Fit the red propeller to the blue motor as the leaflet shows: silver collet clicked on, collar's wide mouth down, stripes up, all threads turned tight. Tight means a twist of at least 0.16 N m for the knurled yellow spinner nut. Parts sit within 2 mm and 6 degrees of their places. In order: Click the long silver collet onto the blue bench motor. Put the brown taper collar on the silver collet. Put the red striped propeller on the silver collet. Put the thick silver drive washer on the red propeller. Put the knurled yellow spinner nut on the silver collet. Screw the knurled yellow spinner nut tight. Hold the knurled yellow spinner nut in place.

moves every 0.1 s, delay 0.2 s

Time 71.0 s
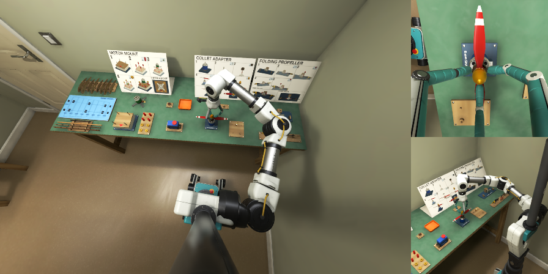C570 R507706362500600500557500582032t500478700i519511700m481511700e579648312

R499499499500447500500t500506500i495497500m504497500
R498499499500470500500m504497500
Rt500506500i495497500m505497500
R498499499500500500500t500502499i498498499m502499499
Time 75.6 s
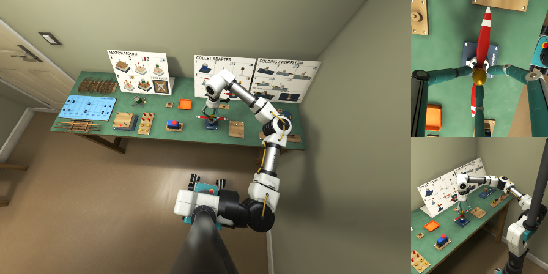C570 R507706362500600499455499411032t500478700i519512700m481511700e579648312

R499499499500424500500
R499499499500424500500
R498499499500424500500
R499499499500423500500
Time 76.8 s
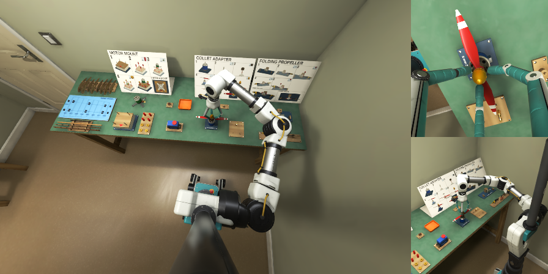C570 R507706362500600500574500568032t500478700i519512700m481511700e579648312

R498499499500427500500t500503500i497498500m503498500
R498499499500447500500t500505500i495497500m505497500
R498499499500471500500t500505500i495497500
R499499499500489500500t500505500i495497500m505497500
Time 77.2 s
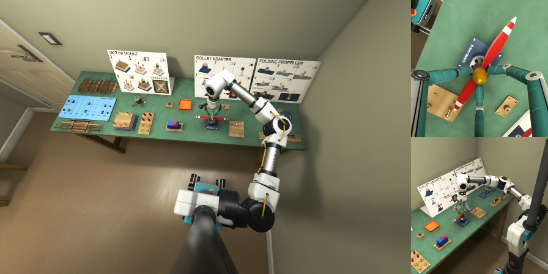C570 R507706362500600500495500600031t500478700i519511700m481511700e580648312

R499499499500500499500t500503499i496497498m504498498
R499499499500523499500t500507497i490493496m511494496
R499499499500548500500t500512495i484490493m517491493
R499499499500567500500t500514495i481489492m518489493
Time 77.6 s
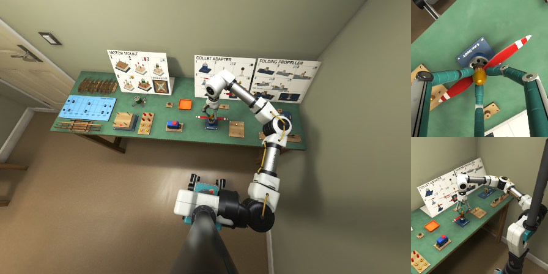C570 R507706362500600500470500595023t500482700i515510701m484509700e580648312

R499499499500575500500
R499498499500577500500i480491492
R499498499500577500500m516488493
R499498499500577500500
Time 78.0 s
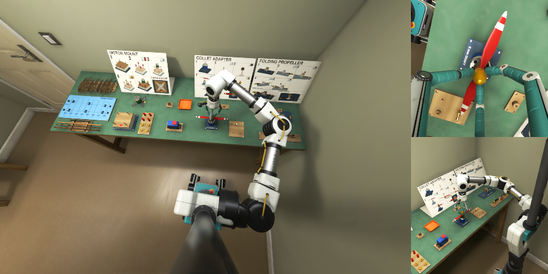C570 R507707361500600500532500595021t500484699i515508700m486509699e579648312

R499499499500577500500
R499499499500577500500
R499498499500577500500
R499498499500577499500
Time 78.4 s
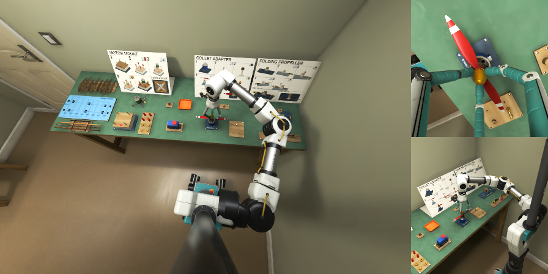C570 R507707361500600500594500534021t500483699i515508699m486509699e580648312

R499498499500578499500
R499499499500578499500i481492493
R499499499500578500500
R499499499500577500500
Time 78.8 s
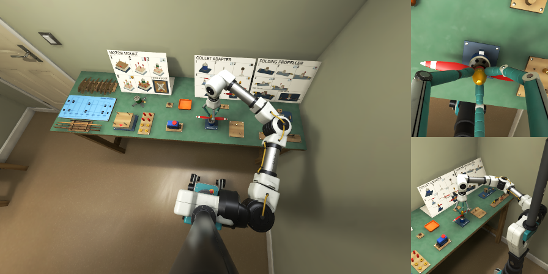C570 R507707361500600500591500458021t500483699i515508699m486508699e579648312

R499498499500577500500
R499498499500577500500
R499498499500577500500
R499499499500577500500
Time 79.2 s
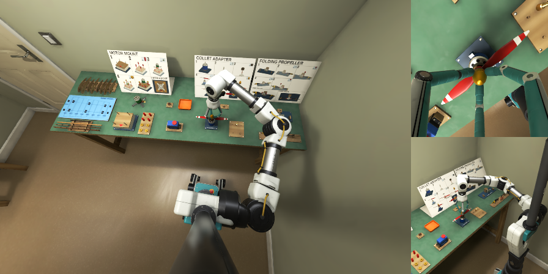C570 R507707361500600500523500403021t500483699i515508699m486508699e580648312

R499499499500577499500
R499499499500577499500
R499498499500577500500
R499498499500578500500
